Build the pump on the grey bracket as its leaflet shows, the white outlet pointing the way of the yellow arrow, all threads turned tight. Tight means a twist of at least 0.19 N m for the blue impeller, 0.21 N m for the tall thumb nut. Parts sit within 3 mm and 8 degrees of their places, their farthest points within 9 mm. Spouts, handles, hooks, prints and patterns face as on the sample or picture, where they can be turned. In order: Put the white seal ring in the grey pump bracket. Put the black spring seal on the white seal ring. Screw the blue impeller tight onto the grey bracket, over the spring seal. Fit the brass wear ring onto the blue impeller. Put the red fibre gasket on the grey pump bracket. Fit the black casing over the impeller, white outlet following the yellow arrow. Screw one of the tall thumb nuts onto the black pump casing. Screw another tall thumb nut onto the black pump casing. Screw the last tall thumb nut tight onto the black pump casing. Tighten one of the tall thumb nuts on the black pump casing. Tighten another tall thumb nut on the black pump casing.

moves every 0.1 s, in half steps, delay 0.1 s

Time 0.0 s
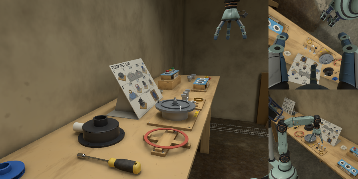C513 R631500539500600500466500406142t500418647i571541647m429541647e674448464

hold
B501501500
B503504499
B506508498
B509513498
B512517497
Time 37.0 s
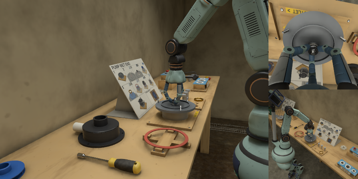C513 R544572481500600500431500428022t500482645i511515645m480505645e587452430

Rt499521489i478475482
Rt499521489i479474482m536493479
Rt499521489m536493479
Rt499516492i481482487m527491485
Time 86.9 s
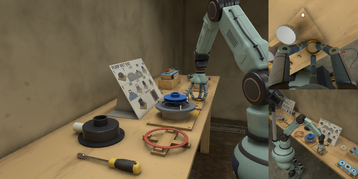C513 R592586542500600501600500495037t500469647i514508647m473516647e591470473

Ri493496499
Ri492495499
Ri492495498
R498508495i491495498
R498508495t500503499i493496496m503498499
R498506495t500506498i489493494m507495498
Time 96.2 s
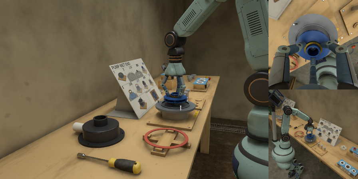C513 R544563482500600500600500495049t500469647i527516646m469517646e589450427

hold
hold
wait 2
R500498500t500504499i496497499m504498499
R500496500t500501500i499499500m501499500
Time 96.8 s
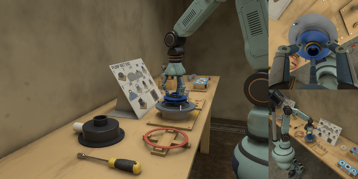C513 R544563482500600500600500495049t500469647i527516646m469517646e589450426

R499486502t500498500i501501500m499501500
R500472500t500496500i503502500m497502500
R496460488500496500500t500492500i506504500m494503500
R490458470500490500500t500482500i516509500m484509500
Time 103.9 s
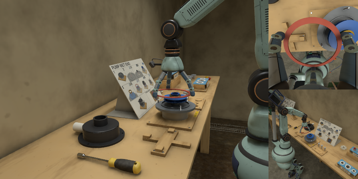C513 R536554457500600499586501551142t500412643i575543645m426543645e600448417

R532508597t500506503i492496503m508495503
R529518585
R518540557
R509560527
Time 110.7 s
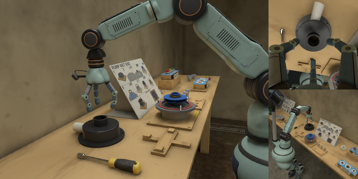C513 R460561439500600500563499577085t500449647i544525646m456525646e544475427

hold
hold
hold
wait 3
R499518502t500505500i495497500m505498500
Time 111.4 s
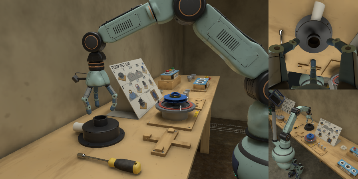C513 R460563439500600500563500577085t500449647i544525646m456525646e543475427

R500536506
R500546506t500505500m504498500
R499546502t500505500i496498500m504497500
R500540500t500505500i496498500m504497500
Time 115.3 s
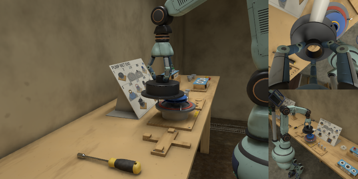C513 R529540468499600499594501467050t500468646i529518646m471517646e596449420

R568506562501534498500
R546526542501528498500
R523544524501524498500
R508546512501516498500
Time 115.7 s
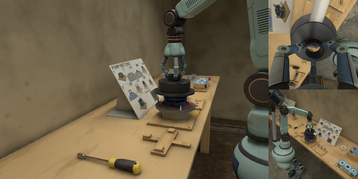C513 R543542480499600499583500444050t500469646i529518646m471518646e596448418

R502534505503506499500
R500518500
hold
hold
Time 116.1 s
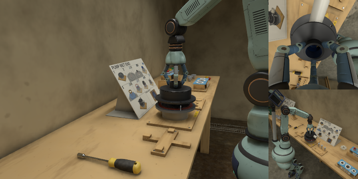C513 R544550481500600500579500438050t500469646i529518646m471518646e594449421

hold
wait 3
R500500500
R500504500
R502508501500502500500
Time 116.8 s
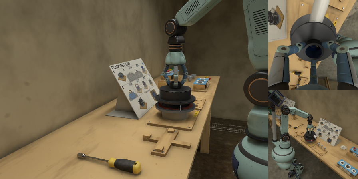C513 R544551481500600500579500438050t500469646i529518646m471518646e594449421

R500508500
R500508500
R500510500
R500510500
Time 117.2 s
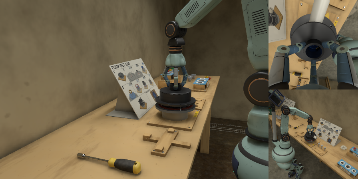C513 R544553481500600500578500438050t500469646i529518646m471518646e593449422

R500508500
R500508500
R500510500
R500510500
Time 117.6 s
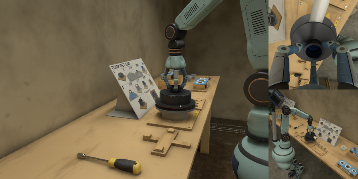C513 R544555481500600500578500438050t500469646i529518646m471518646e592449423

R500508500
R500508500
R500508500t500525489i465483481m534483481
R500498500
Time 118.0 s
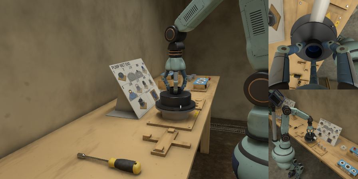C513 R544557481500600500578500438050t500469646i529518646m471518646e591450424

Ri466483482m534483482
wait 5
R500496500t500521492i470485486m530486486
Rt500509497i487493496m513494496
R500482500t500499500i501500500m499500500
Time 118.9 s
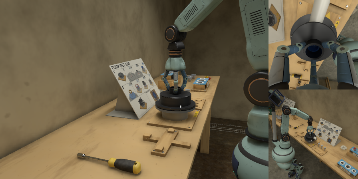C513 R544557481500600500578500438051t500468646i529518646m471518646e591450424

R502466501500494500500t500498500i501501500m499500500
R505454509500466500500t500499500
R512454520500436500500
R518470535500418500500t500499500i499499500
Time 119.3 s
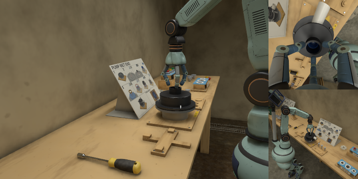C513 R544550483500600500588500452054t500466646i531519646m469518646e593449422

R524490548501414498500t500498500i500499500
R527498556501412498500
R527500556500412500500
R528500554500412500500
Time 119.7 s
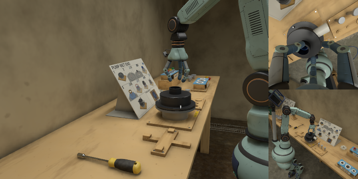C513 R550547493500600500599500515055t500465646i530519646m469518646e592450424

R526502553503412499500
R526500553503410499500
R528500554500410500500
R527502556500410500500
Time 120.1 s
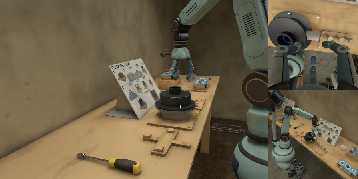C513 R555547505500600500569500572055t500465646i530518646m469518646e589451431

R527504556502410501500
R527510552503412499500
R526518549503412499500
R522532543501412498500
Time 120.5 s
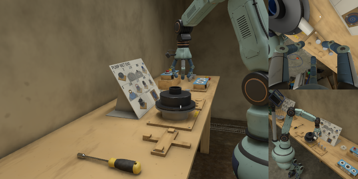C513 R561548517500600500509500600055t500465646i530518646m469518646e587453439

R516544536500412500500
R510552523502412501500
R506554513502416501500
R505552504501436498500
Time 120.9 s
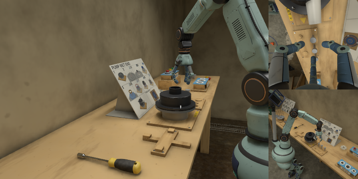C513 R564558523500600500447500585055t500465646i530518646m469518646e586457447

R502542501501462498500
R500524500500484500500
hold
hold
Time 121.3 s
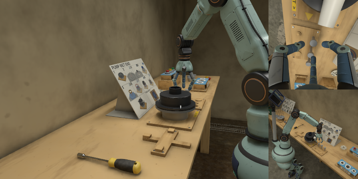C513 R565566524500600500427500569055t500465646i530518646m469518646e584459451

hold
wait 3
R498514499t500511500i491494500m509494500
R498528499
R497538501t500511500i490494500m510494500
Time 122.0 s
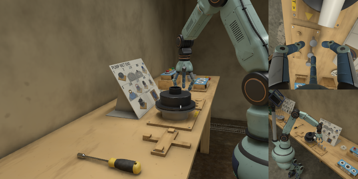C513 R565567524500600500428500569051t500467646i529517646m471517646e584459452

R500538500t500502500i499499500m502499500
R500530500t500504499i495497498m505497498
R500522500t500504500i496498500m504498500
R500512500i497498501m503498501
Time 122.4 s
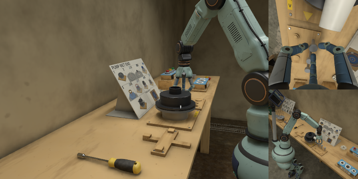C513 R565574524500600500428500569032t500476646i521512646m479512646e583461455

Ri498498501m502499501
Rt500502499i497498498m503498498
Rt500507497i491495495m509495495
Rt500512495i485492492m514492492
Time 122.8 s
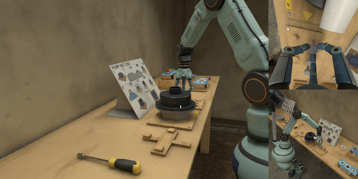C513 R565576524500600500428500569025t500480646i518510647m482510646e582461456

Rt500511495m514492493
hold
Ri487492493
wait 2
R500492500
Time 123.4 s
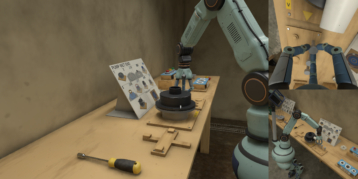C513 R565576524500600500428500569022t500482645i516510645m483510645e582461456

R500482500
R500464500502498501500
R500446500502490501500
R500422500500466500500
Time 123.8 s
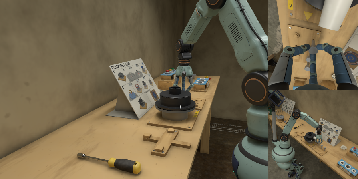C513 R564570524500600501427499568022t500482645i516510645m483510645e583460454

R501402498498440499500
R498392495500428500500
R496392488500426500500
R490408461501424498500
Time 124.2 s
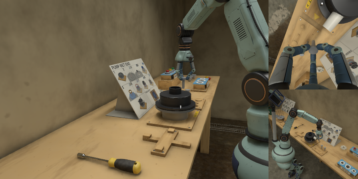C513 R564549523499600500405499530022t500482645i516510645m483510645e586456446

R479432434501426498500
R474460410500426500500
R470486397498426499500
R468498392498422499500
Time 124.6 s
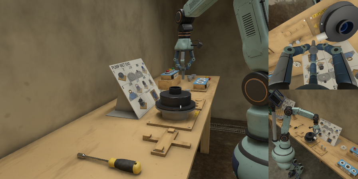C513 R560536507500600501403500474022t500482645i516510645m483510645e590451431

R469500395498424499500
R468500392498424499500
R469500395499426502500
R468500392497424501500
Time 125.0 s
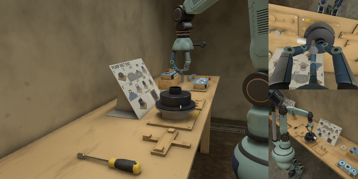C513 R553536484500600501433501426022t500482645i516510645m483510645e597448416

R469502395498424499500
R472508409498434499500t500511495i488491494
R477516428497444501500
R487538458497450501500
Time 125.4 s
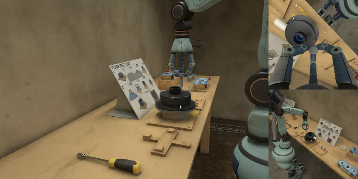C513 R547537464500600501478501402022t500482645i517510645m483510645e608448408

R494558483497454501500
R497556497500468500500
R498540499500484500500
R500520500
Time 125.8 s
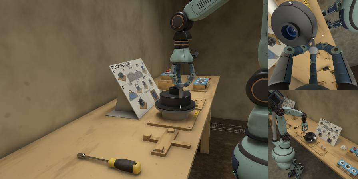C513 R546548460500600500507500400022t500482645i517509646m484510645e608448410

hold
hold
Ri487492493m512492494
hold
hold
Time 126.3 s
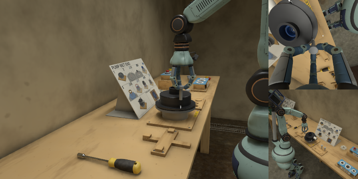C513 R546549460500600500508500400022t500482645i517509646m484510645e606448411

hold
R500502500
R500506500
R500510500
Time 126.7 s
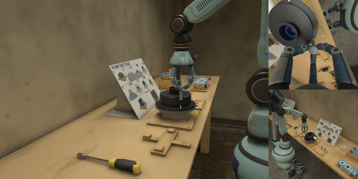C513 R546549460500600500508500400022t500482645i517510646m483510645e606448411

R500510500
R500510500
R500510500
R500510500
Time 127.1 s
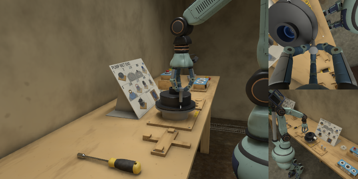C513 R546552460500600500508500400022t500482645i517510646m483510645e606448412

R500510500
R500510500
R500510500
R500510500
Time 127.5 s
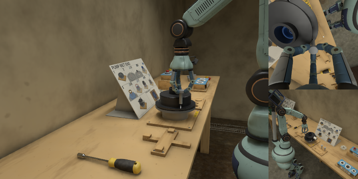C513 R546554460500600500508500400022t500482645i517510646m483510645e605448413

R500510500
R500510500
R500510500
R500510500
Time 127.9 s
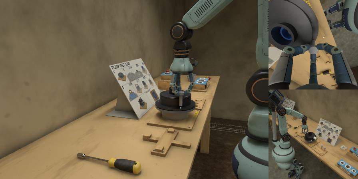C513 R546556460500600500508500400022t500482645i517510646m483510645e604448413

R500510500
R500510500
R500510500
R500510500
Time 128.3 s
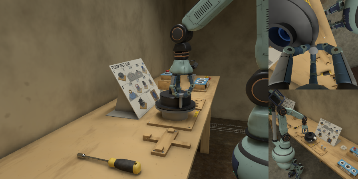C513 R546558460500600500508500400022t500482645i516510645m483510645e602448414

R500500500
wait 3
R500500500
hold
hold
R500502500
R501502498500518500500
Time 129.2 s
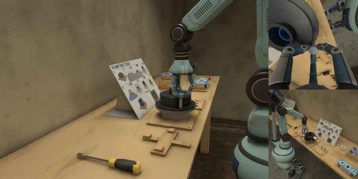C513 R546558460500600500508500400022t500482645i516510645m483510645e603448414

R501502498500562500500
R500502500500602500500
R500502500500616500500
R500502500500620500500
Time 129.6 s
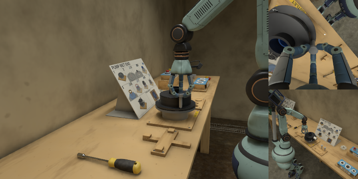C513 R546558460500600500467500405022t500482645i517509645m483510645e603448414

R500502500500620500500
R500502500500618500500
R500502500499618502500
R500502500499618502500
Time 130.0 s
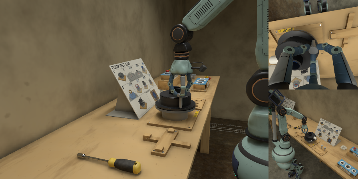C513 R546558460500600501406500465022t500482645i517509645m483510645e603448414

R500502500498620499500
R500502500498620499500
R500502500500620500500t500512494i488493494m511492494
R500502500500620500500
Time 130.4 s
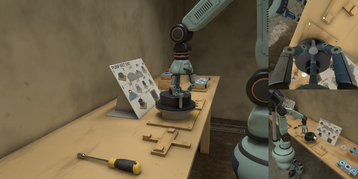C513 R546558460500600500408500540022t500482645i517509645m483510645e603448414

R500502500499620502500
R499500502499618502500
R501500503500620500500
R501502503500622500500
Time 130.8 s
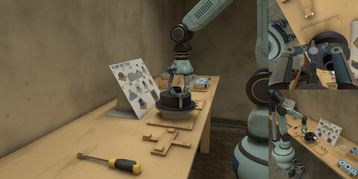C513 R546558459500600500483500599022t500482645i517510645m483510645e603448414

R502502501500620500500
R502500501500618500500
R502500501500618500500
R502500501500618500500
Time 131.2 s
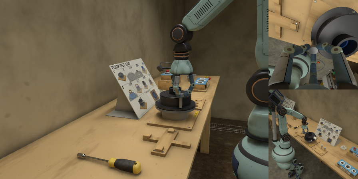C513 R546558460500600500566500575022t500482645i517509645m484510645e603448414

R502500501499618502500
R502500501499620502500
R502500501498618499500
R502500501498600499500
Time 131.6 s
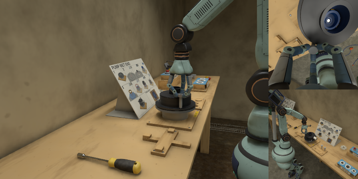C513 R546558460499600500600501497022t500481645i517509645m483509645e603448414

R502500501500554500500
hold
hold
Rt500511495i490495495m510493495
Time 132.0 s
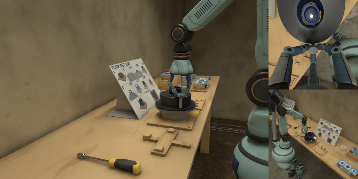C513 R546558460500600500588500452022t500482645i516509645m483509645e603448414

R501498498500496500500t500504498i496498498m504497498
R501498498500492500500t500499500i501500500m499500500
R501498498500482500500t500497500i502501500m498501500
R500498500500446500500i502501500m498502500
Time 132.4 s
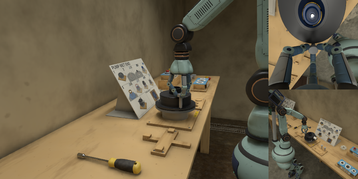C513 R546558460500600500590500456025t500480646i518510646m482509646e603448414

R500498500500410500500
R500500500500392500500m499501500
R500500500500386500500
R500500500502384501500t500498500i502501500m499501500
